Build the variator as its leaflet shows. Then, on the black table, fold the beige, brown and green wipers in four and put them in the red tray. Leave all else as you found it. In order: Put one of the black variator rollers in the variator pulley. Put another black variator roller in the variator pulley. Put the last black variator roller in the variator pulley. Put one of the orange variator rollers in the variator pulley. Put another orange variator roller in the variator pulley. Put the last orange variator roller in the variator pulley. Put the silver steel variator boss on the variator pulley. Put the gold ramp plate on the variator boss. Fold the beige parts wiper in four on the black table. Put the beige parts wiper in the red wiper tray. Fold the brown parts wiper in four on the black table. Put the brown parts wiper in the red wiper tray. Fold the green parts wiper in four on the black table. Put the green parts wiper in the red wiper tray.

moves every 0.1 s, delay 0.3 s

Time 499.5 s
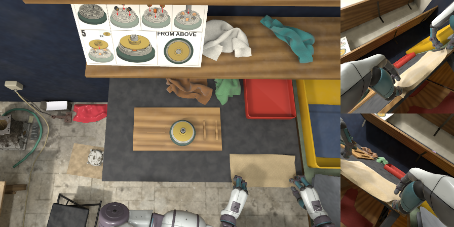C575 R649791244493588546488453588022t521537653i530580654m505579654e745728126 L583791244519582554472557423021t521463653i530421655m506421654e450755210

R500493500t500494500i500506500m500506500 L500492500t500506500i500494500m500494500e500495504
R500488500t500494500m500506500 L500488500i500494500m500494500e500496504
R500487500500499500500t500499500i500501500m500501500 L500488500e500498503
R500486501499497499500t500498500i500502500m500502500 L501490499502500499500e502501502
R500489502498494498500t500495500i500505500m500505500 L504494497503499499500
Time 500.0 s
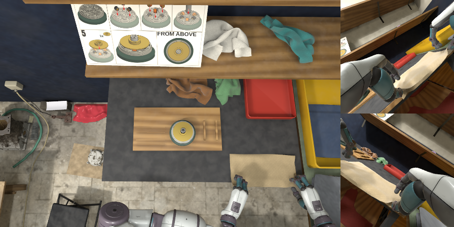C575 R649790244493588546488453588029t521534653i530583654m505583654e745727126 L583789244519582554472557423029t521467653i530417655m506417654e450754211

R498492505495489498500t500491500i500509500m500509500 L512501492505498498500
R496491509494485497500t500491500i500508500m500509500 L520502489507498498500
R494492513493482497500 L528505485508498498500e534534498
R491493515493481497500 L531505485508497497500e539534499
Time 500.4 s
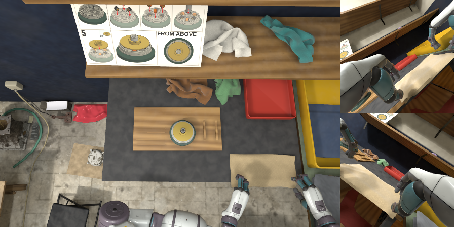C575 R649785244492589545484455588037t521530653i530587654m505587654e746723126 L583786243520581556473559424036t521470653i530413655m506413654e451754211

R489494518492482497500i500501500 L531506487508497497500e538532499
R487494520492482498500 L528507491507498498500e534527498
R486495521493482498500 L526508495505499499500e530522499
R486495521493482497500 L525510498504499499500e527517499
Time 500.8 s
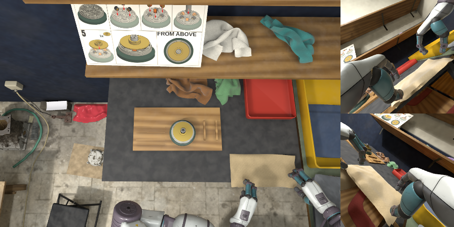C575 R646782249487594533459465584054t521521653i530595654m505596654e748717135 L595787238520573565479568430036t521470653i530413655m506413654e467770210

R486497519493481497500 L524512500504499499500e526515499
R487498518494481497500 L524514502504499499500e525514499
R488500516495481496500 L524517504504499499500e524513500
R487499515497481496500 L523517506504499499500e523511500
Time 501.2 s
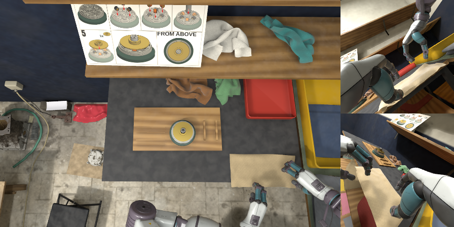C575 R641780255485597522441474576055t521521653i530595654m505596654e747715147 L604790236520568570481573435036t521470653i530413655m506413654e476776210

R486499515498481496500 L519515506503499499500e518508500
R486501514498481496500 L514511505502500499500
R486501514499481496500 L508507504501500499500
R485501514499481496500e484503536 L504504503
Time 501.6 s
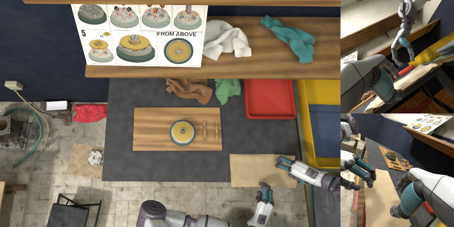C575 R636780262486598512421482559055t521521653i530595654m505596654e744713163 L613796238520563575483577439036t521470653i530413655m506413654e486781210

R485502514498481496500e482503537
R485502514498481496500e480503538
R485503514498481496500 L500500500
R485504514499481495500
